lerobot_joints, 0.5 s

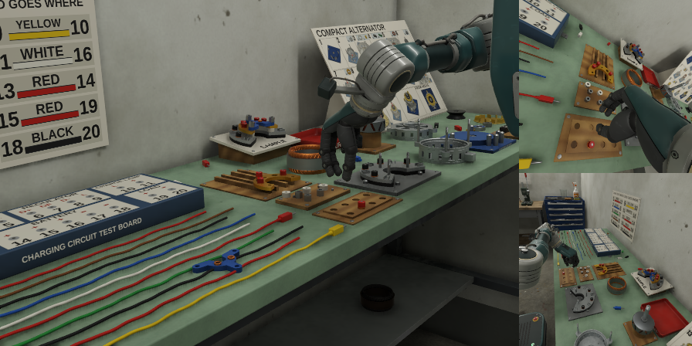R joints 73 43 -91 128 37 -98 104, 462 -90 64, 1 0 -100, 94 -35 0, 22, tips 15 29 125, 24 65 125, 7 65 126, -10 40 66, -21 39 59. Torso joints 710. Base. Camera -178 815 368, 66 -71 -27, -74 -67 -4
{"j1.pos": 73.5, "j2.pos": 43.2, "j3.pos": -91.0, "j4.pos": 128.1, "j5.pos": 36.7, "j6.pos": -97.5, "j7.pos": 104.0, "grip.pos": 23, "thumb_x.pos": 14.7, "thumb_y.pos": 28.6, "thumb_z.pos": 124.7, "index_x.pos": 24.0, "index_y.pos": 65.5, "index_z.pos": 125.4, "middle_x.pos": 6.7, "middle_y.pos": 65.2, "middle_z.pos": 125.7, "ring_x.pos": -9.8, "ring_y.pos": 40.4, "ring_z.pos": 65.9, "little_x.pos": -21.2, "little_y.pos": 39.1, "little_z.pos": 59.5, "t1.pos": 709.6, "forward.pos": 0.0, "left.pos": 0.0, "turn_left.pos": 0.0}

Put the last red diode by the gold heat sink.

{"j1.pos": 68.3, "j2.pos": 40.3, "j3.pos": -92.8, "j4.pos": 132.1, "j5.pos": 34.2, "j6.pos": -107.9, "j7.pos": 117.2, "grip.pos": 23, "thumb_x.pos": 14.8, "thumb_y.pos": 28.5, "thumb_z.pos": 124.7, "index_x.pos": 23.9, "index_y.pos": 65.1, "index_z.pos": 126.1, "middle_x.pos": 6.7, "middle_y.pos": 65.3, "middle_z.pos": 125.7, "ring_x.pos": -9.9, "ring_y.pos": 40.3, "ring_z.pos": 65.4, "little_x.pos": -21.0, "little_y.pos": 39.0, "little_z.pos": 59.5, "t1.pos": 710.2, "forward.pos": 0.0, "left.pos": 0.0, "turn_left.pos": 0.0}
